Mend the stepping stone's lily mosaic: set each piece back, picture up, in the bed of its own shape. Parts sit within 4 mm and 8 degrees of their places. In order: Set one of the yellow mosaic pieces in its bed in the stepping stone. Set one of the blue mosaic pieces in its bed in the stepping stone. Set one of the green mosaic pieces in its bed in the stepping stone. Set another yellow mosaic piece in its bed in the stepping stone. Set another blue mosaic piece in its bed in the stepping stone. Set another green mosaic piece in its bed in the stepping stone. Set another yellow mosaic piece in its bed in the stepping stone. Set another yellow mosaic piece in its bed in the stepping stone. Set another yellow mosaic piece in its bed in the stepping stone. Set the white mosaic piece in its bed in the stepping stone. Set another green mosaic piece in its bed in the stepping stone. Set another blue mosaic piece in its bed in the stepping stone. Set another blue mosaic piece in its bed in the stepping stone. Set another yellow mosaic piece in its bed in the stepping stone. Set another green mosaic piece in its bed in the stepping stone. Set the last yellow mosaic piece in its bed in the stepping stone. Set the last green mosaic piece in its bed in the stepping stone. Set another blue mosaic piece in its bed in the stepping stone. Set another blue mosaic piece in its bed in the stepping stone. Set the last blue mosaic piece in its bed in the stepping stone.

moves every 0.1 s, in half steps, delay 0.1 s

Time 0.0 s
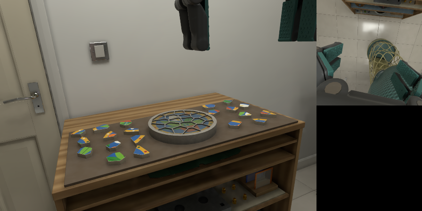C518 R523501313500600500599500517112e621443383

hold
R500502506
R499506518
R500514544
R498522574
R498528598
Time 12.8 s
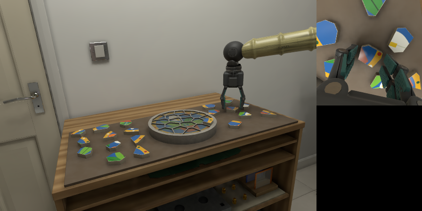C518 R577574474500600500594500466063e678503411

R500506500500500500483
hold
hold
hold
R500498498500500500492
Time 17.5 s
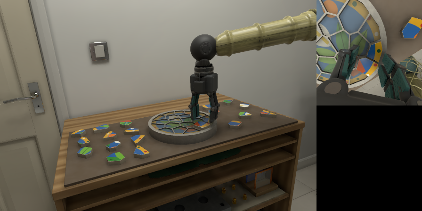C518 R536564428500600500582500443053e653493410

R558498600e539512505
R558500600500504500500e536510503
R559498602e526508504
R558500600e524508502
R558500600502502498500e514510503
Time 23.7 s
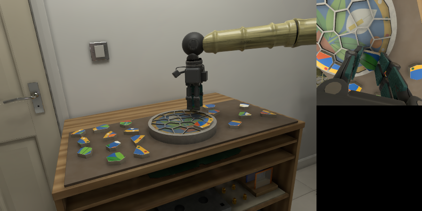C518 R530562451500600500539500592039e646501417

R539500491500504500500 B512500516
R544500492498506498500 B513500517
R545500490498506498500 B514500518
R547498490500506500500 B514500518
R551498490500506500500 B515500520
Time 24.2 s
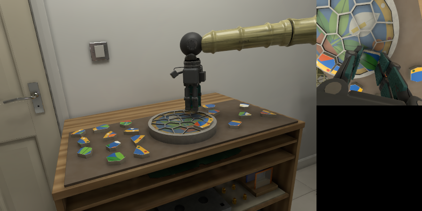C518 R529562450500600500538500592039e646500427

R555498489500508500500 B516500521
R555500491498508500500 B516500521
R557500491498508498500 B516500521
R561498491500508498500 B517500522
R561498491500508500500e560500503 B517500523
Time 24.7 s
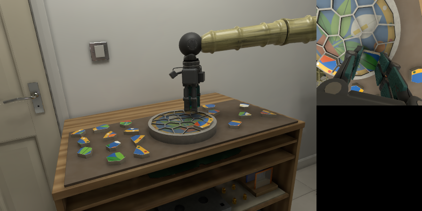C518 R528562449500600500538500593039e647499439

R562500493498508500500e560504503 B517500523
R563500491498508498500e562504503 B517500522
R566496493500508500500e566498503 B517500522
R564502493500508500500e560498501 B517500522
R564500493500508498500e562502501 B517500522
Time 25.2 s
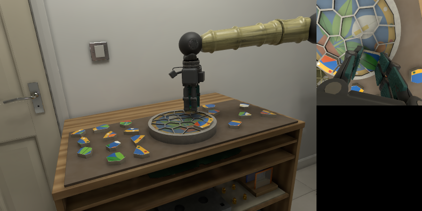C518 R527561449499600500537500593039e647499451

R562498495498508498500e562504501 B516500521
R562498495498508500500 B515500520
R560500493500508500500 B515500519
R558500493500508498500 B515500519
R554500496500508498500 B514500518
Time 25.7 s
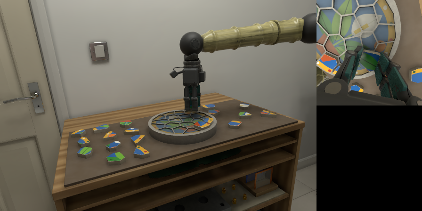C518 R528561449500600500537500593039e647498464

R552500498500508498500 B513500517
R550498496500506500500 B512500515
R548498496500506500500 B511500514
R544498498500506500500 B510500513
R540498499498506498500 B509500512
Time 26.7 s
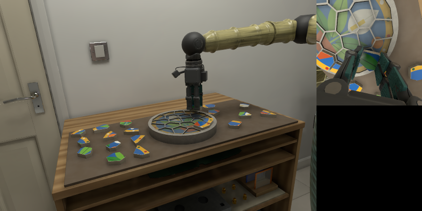C518 R530562451500600500539500592039e648499475

R512498503500502500500
R510500503
R508500501500502500500
hold
R502500500
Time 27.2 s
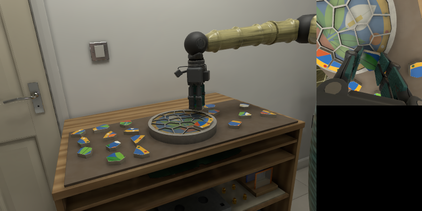C518 R533561452500600500540500591039e650499475

hold
R500498500
hold
hold
hold
R494500495500494500500
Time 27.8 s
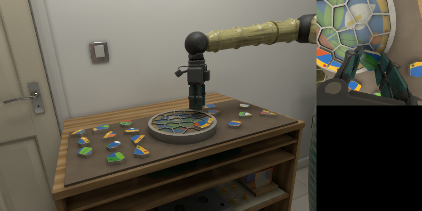C518 R533561452500600500540500591039e651499475

R485500485500484500500
R472502472500470500500
R459502461500456500500
R452502454500450500500
R454502456500452500500e442504503
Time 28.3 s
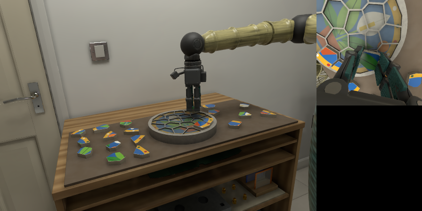C518 R527562447500600500520500598039e644498476

R465502469500464500500e456508502
R480502482500480502500
R491500493500492502500
hold
hold
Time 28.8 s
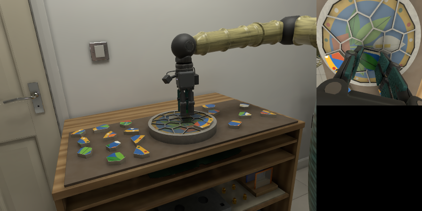C518 R520562440500600500492500600039e634499476

hold
R502502500
R506506500500498500500
R506514500
R504518500
R500520500
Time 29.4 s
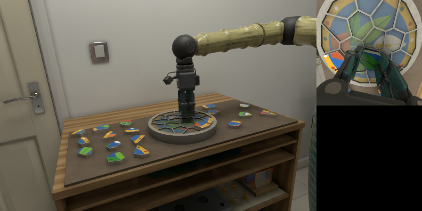C518 R520564440500600500491500600039e635500476

R500516498
R500512498
R500506500500500500510
R498502500500500500507
hold
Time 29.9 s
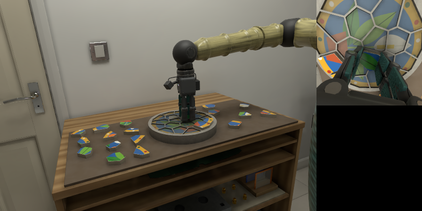C518 R521568440500600500491500600043e634502476

hold
R500498498
R496492498500502500500
R488486499500504500500
R465482495500508500500
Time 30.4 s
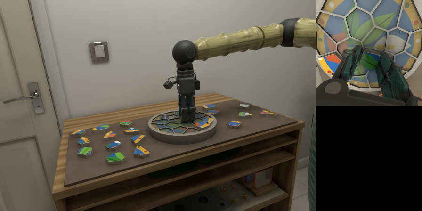C518 R520567440500600500493500600047e633501476

R441480493500512500500
R417486489500516500500e415496493
R401494488500520500500e403502490
R397502487502522500500e394504485
R395504487502524500500
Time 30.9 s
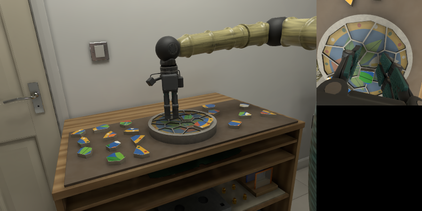C518 R503564438500600499505501600047e617499475

R395512487500524500500
R397518488500522502500
R403524490502520502500
R417524491502518502500
R441518493502514502500
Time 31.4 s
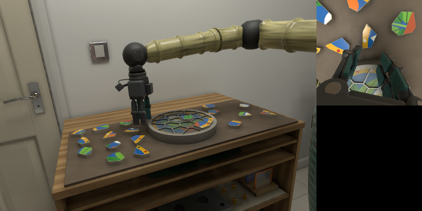C518 R473568434501600500527500596047e586501467

R466512497500508502500e471512488
R486504497e492510497
Re500504500
R500500500
hold
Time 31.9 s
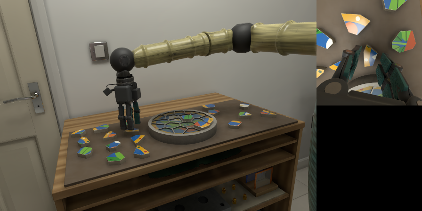C518 R466570434500600499532500595047e581503465

hold
hold
R502500500
hold
R502500500
hold
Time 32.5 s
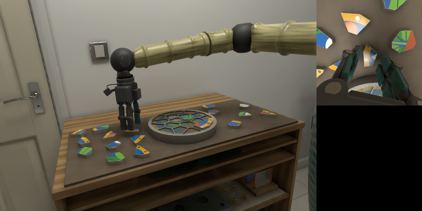C518 R466570434500600500532500595047e582503466

hold
hold
R500510500
R500520500
R500522500
R500516500
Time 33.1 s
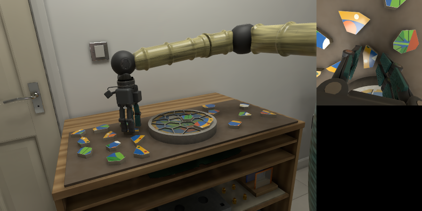C518 R467573434500600500532500595047e582504466

R502510498
R500506498502500500482
R500502500
hold
hold
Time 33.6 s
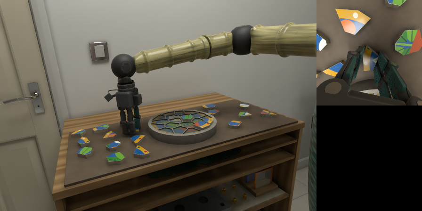C518 R467575434500600500532500595034e582505465

R500498500
R502490502500504500500
R504480504500510500490
R513470509500528500500
R523464516500548500500e525484510
R534460525500568500500e539482515
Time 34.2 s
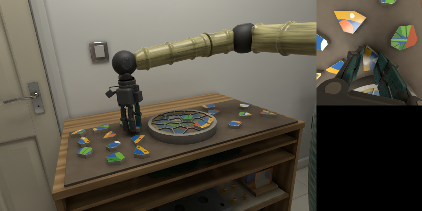C518 R469570435500600501546500589033e585502467

R541462529500580500500e547476516
R543466531500584500500e549480516
R543474531500586498500
R543486533498588498500
R543496533500588500500
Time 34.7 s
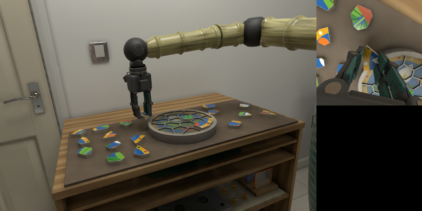C518 R479562442500600500591500541033e595497470

R545498532500588500500
R543498531500588500500e549496512
R543500533500588500500e545500510
R543502531500586498500
R543500531500588498500
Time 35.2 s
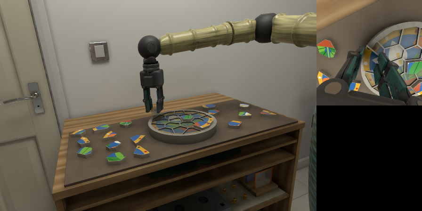C518 R491562451500600500592500460033e608495473

R543500531500588500500
R541504529500580500500e545498506
R536508525500570500500e537504505
R524508518500550498500
R513506509500528498500
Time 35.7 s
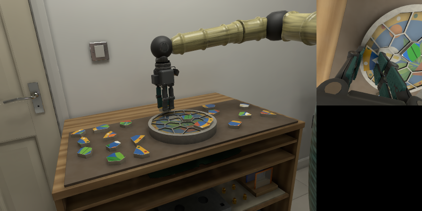C518 R502563459500600500539500408033e620494475

R504502502502512500500
hold
R500498500
hold
R500502500
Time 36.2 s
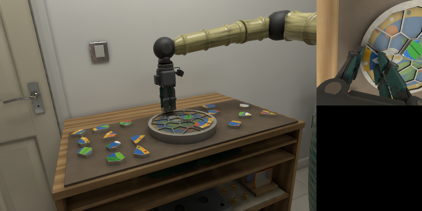C518 R504564461500600500526500403033e622494475

R500508498
R502514496500498500500
R500516496
R500516498
R500510500
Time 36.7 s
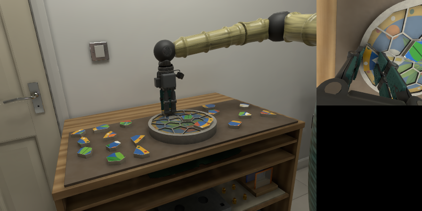C518 R504567460500600500527500404033e622495475

R500506500500500500510
R500502500500500500507
hold
hold
R500498498
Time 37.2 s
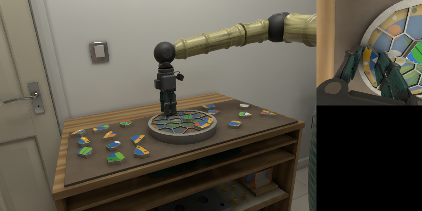C518 R504568460500600500527500404041e622496475

R496492496500498500500
R486486495500494500500
R459480489500488500500
R430478482500480500511
R402484474500472500500e406502484
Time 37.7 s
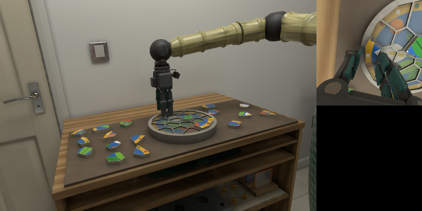C518 R495564458500600500536500407045e613494474

R385494467500466500500e386508475
R377500466500464500500e381508468
R377500466500464502500e380510462
R377500466502464502500e384514455
R377502466502462502500
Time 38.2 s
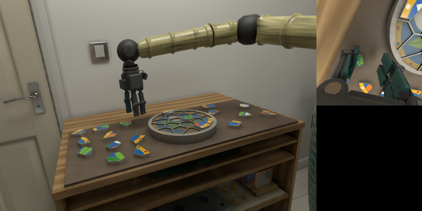C518 R463563450501600499564499423052e582496465

R375502466500462502500
R375504466500464502500
R377514466502464502500
R379522468502464502500
R385526469502466502500
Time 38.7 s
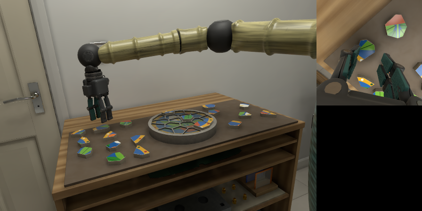C518 R433565442501600499585499447052e556500450

R402524474502470502500
R432518482502480504500
R459510489502488504500
R484504499
hold
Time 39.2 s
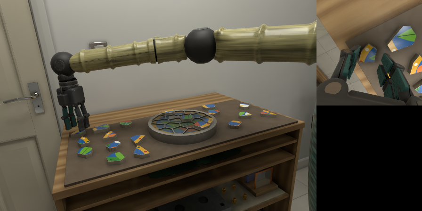C518 R413570437500600499594499465052e533506428

hold
R500500500
R500502500
R500510500500498500500
R500520498500496500500
R500524498
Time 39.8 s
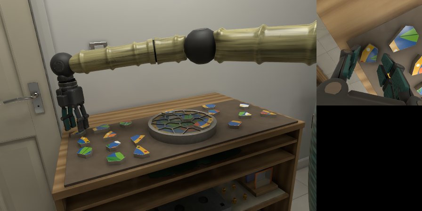C518 R413571437500600500594500466052e533507428

R500520500
R500510500
R500504500500500500482
hold
hold
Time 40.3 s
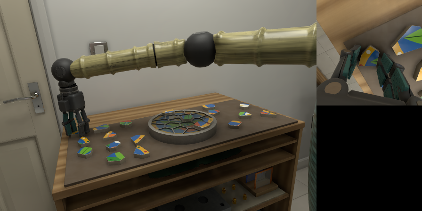C518 R413575437500600500594500466045e533509428

hold
R500496500
R504484500500502500492
R514468499500506500500
R540450501500522500500
R569440504500538500500
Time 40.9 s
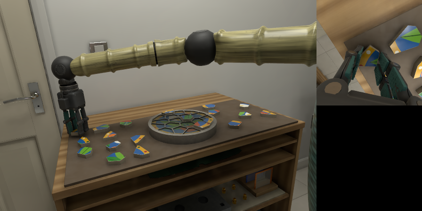C518 R414572437500600500593500464039e534507430

R595450506500550500500
R613468505498560498500
R619486504498564498500
R621496506498568498500e609486575
R621500506498568498500
